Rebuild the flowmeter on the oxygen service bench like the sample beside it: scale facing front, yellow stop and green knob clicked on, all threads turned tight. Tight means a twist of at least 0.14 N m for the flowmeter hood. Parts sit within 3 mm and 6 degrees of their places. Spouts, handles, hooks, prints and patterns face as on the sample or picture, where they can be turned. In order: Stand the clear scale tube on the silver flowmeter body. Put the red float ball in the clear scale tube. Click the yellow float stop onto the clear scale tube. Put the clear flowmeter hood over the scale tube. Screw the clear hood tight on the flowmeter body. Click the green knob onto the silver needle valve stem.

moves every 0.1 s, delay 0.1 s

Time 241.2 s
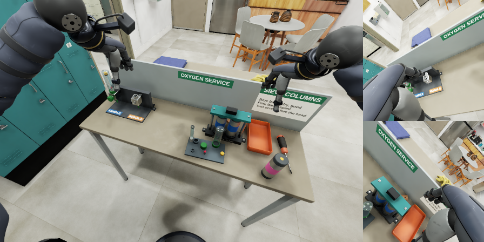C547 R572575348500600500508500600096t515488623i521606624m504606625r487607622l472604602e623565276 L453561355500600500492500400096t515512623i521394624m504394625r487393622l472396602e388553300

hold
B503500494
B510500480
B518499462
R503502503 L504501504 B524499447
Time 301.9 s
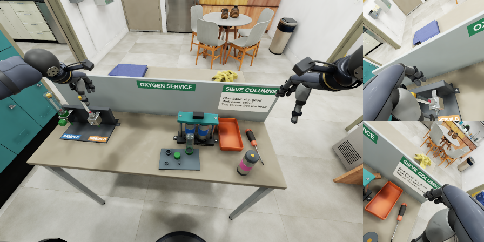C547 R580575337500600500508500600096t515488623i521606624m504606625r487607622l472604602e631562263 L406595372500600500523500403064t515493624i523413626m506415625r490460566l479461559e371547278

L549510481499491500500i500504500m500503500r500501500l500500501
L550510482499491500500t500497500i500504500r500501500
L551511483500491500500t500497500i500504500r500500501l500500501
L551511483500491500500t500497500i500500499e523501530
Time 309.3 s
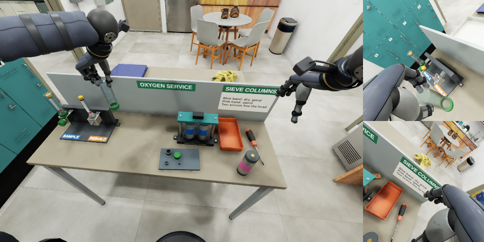C547 R580575337500600500508500600096t515488623i521606624m504606625r487607622l472604602e631563263 L424575370501600499594499466028t515475624i524432625m506432625r490458556l478458551e396523301

L452484513500494500500
L455486512500495500500
L460488511500495501500
L465489510501496501500
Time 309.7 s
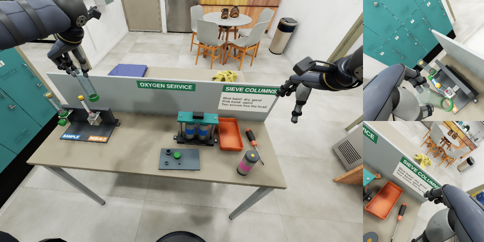C547 R580575337500600500508500600096t515488623i521606624m504606625r487607622l472604602e631563263 L404568375501600499597499474028t515475624i524432625m506432625r490458556l478458551e391523297

L470490508501497500500
L475492506500497500500
L482496505500497501500
L489501503501497501500e502498502
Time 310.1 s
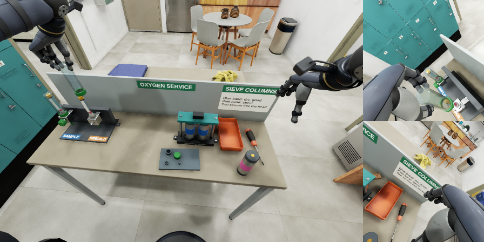C547 R580575337500600500508500600096t515488623i521606624m504606625r487607622l472604602e631563263 L392565378501600499598499479028t515475624i524432625m506432625r490458556l478458551e390523296

L494503502
L498501501500499500500
hold
hold
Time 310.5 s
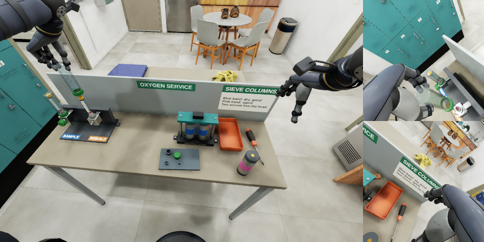C547 R580575337500600500508500600096t515488623i521606624m504606625r487607622l472604602e631563263 L389566379500600500598500482028t515475624i524432625m506432625r490458556l478458551e391523297

L501508499500500501500
L501515498500499501500
L501517499499495501500
L500515500499490500500
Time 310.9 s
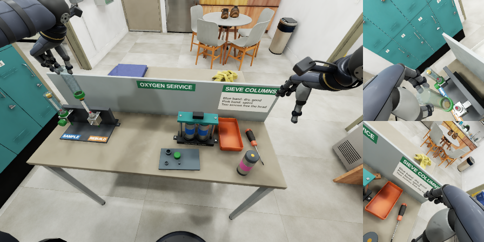C547 R580575337500600500508500600096t515488623i521606624m504606625r487607622l472604602e631563263 L389570379499600499599501483028t515475624i524432625m506432625r490458556l478458551e390524297

L500516500500486500500
L501519500500483500500
L500521500500482500500
L500522500500482500500
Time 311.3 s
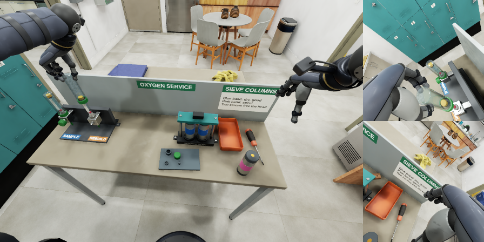C547 R580575337500600500508500600096t515488623i521606624m504606625r487607622l472604602e631563263 L390577379499600499600501505028t515475624i524432625m506432625r490458556l478458551e394528301

L500522500500482500500
L500522499500482500500e515510513
L500520500500483500500t503479494i498513496r500499500
L500518500500485500500
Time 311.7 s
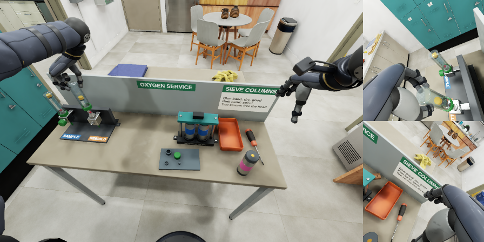C547 R580575337500600500508500600096t515488623i521606624m504606625r487607622l472604602e631563263 L389587379500600499595501532028t515475624i524432625m506432625r490458556l478458551e400533307

L500516500500487500500
L500514500500489500500
L500511499500491500500
L500509499500492500500
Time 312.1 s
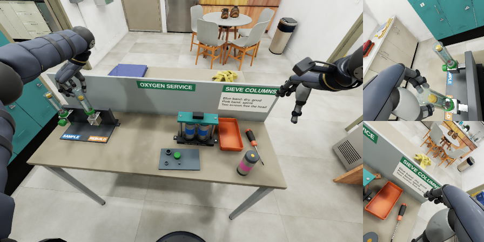C547 R580575337500600500508500600096t515488623i521606624m504606625r487607622l472604602e631563263 L390594379500600498587501549028t516476624i524432625m506433625r490457556l478458551e406538312

L500507500500494500500
L500505500500496500500
L500502500
L500500500500499500500
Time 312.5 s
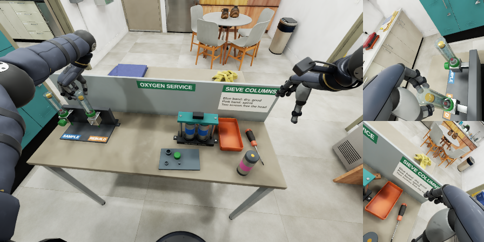C547 R580575337500600500508500600096t515488623i521606624m504606625r487607622l472604602e631563263 L389597379500600498583501556028t516476624i524432625m506433625r490457556l478458551e409541314

hold
hold
L500500499
L500501499
L500501499
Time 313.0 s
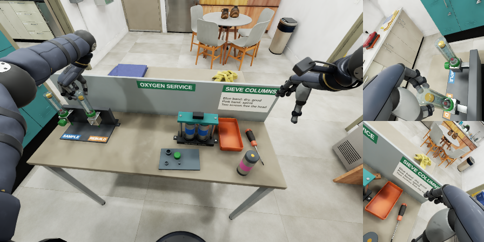C547 R580575337500600500508500600096t515488623i521606624m504606625r487607622l472604602e631563263 L389597379500600498583501556028t516476624i524432625m506433625r490457556l478458551e409542314

L501502499
L500503500
L500503500
L500503500
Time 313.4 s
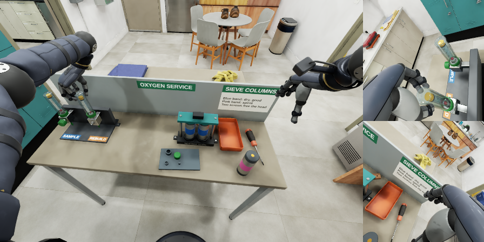C547 R580575337500600500508500600096t515488623i521606624m504606625r487607622l472604602e631563263 L390598379500600498583501556028t516476624i524432625m506433625r490457556l478458551e409542314

L500503500
L500503500
L500502500
L500503499
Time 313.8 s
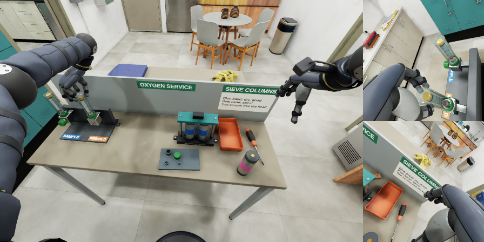C547 R580575337500600500508500600096t515488623i521606624m504606625r487607622l472604602e631563263 L389600379500600498583501556028t516476624i524432625m506433625r490457556l478458551e409543314

hold
L500503500500500500500
hold
Lt501479494i498512497m501509497
hold
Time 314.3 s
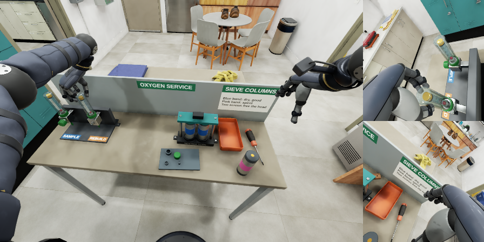C547 R580575337500600500508500600096t515488623i521606624m504606625r487607622l472604602e631563263 L389600379500600499583500556028t516476624i524432625m506433625r490457556l478458551e409543314

L500503500500504500500
L499503500501510500500
L499503500501520500500
L499503500500531500500e470486480
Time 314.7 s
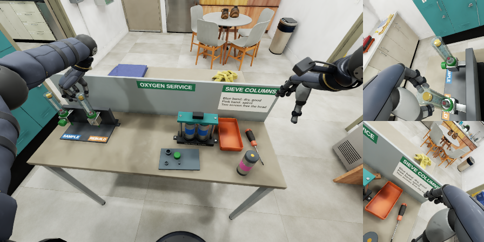C547 R580575337500600500508500600096t515488623i521606624m504606625r487607622l472604602e630563263 L389600379500600500588500548029t515476624i523432625m507433625r490457556l478458551e405542312

L499503501500542500500
L499503500500549500500
L499503500500551499500
L500504500499552499500e464498464
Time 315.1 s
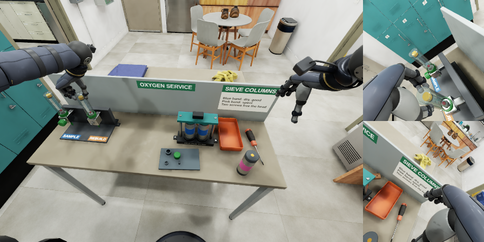C547 R580575338500600500508500600096t515488623i521606624m504606625r487607622l472604602e630563263 L389599379500600501599500487029t515476624i523432625m507433625r490457556l478458551e391537302

L500504500499552500500e467502463
L500504500500552500500e470505463
L501504500500551500500
L501504499500550500500
